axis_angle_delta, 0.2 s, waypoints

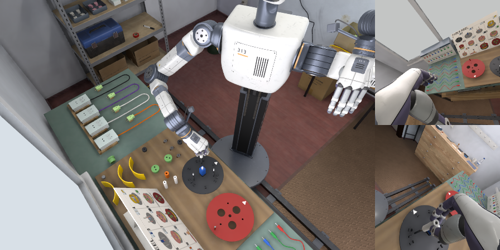R 391 -107 153, -2 3 -100, 7 100 3, 6, tips 15 34 124, 25 54 125, 7 55 125, -10 43 56, -22 41 51. L 250 300 569, 0 0 -100, -100 0 0, 96, tips 15 12 123, 21 -106 124, 4 -106 125, -13 -107 122, -28 -104 102. Base. Camera 908 164 1177, -49 -32 -81, -46 89 -7

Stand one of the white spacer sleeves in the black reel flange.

right position: 0.0 0.0 -1.5; gripper: 0.0; thumb: 0.3 1.6 -0.5; index: -0.3 -0.9 -0.4; middle: -0.1 -0.7 -0.3; ring: 0.0 0.0 0.0; little: 0.0 0.0 0.0
left position: 0.0 0.0 0.0
base: 0.0 0.0 0.0
